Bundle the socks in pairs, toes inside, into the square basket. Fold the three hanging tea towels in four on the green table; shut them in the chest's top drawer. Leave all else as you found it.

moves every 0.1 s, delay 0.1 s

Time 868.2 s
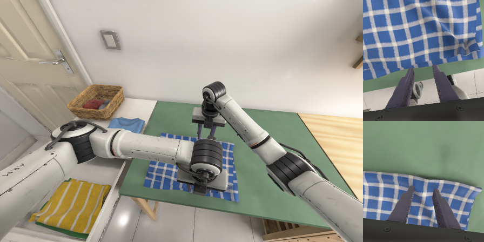C546 R529627352501600505598500478042e570581290 L515627295502600508598500478041e440563302 E500545

B498500518
B498500528
R499501501 L499500501 B499500526
B500500514
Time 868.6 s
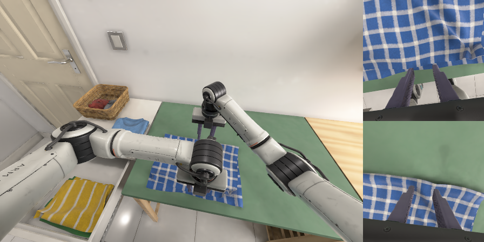C545 R529627353501600505598500479042e569581291 L515627295502600508598500478041e439563302 E500545

R501499500
hold
hold
hold
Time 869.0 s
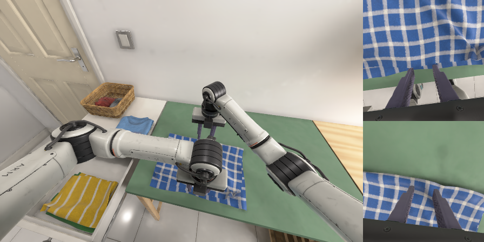C545 R529627353501600505598500478042e570581290 L515627295502600508598500478041e439563302 E500545

hold
R501507501499500500500e503498501 L501506501501500500500
R501513502e506495502 L501513503502500499500
R502515502498500501500e507494503 L501516503502500499500
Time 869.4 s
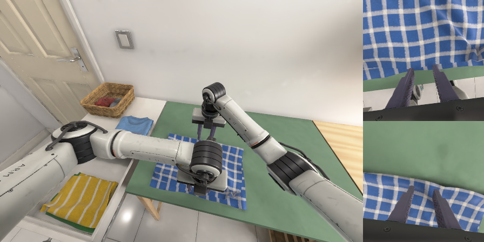C545 R529630353502600505598499479042e571580291 L515629296502600509598500478041e439564302 E500545

R502515502e507494503 L501515503503500500500
R502515502499500501500e506495503 L501515503503500500500
R501514502499500500500e504495503 L501514503502500499500
R501509502499500500500e502497502 L501508502
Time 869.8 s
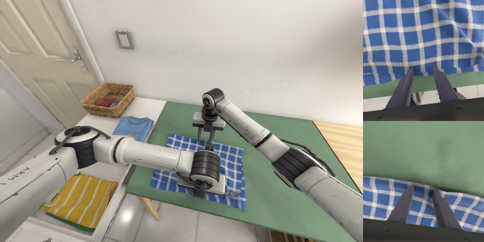C545 R530636354501600502598500478042e573577292 L515636297503599513598500478041e439566301 E500545

L500502501
hold
hold
hold
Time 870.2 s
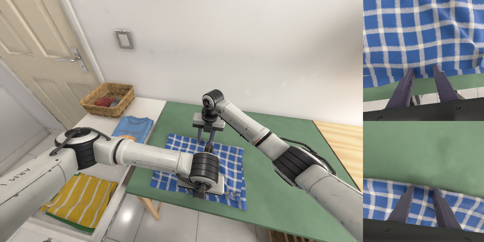C545 R530637354501600502598500478042e573577293 L515636297503599513598500478041e439567301 E500545

R500501500 L500501500
R500502500 L500502500
R500503500 L500503500
R500503500
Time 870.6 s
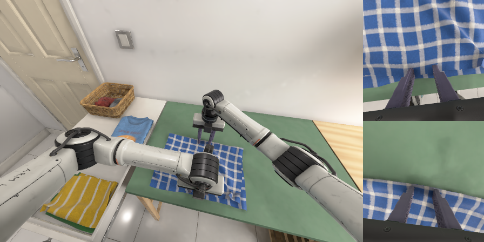C545 R530637355501600502598500479042e573577293 L515637297503599513598500478041e439567301 E500545

R500503500 L500502500
R500504500
L500503501
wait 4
R500504500500501500495 L500503500500500500495
hold
R500504499500500500490 L500503501501500500490
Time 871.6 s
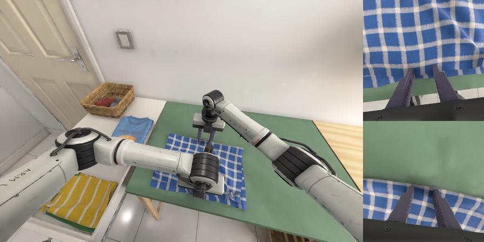C545 R530637355501600502598500478042e573577293 L516637298503599513598500478041e440567301 E500545

hold
R500504499499501500497 L500502500
R500505499
R500505500500500500496 L500503500500500500494
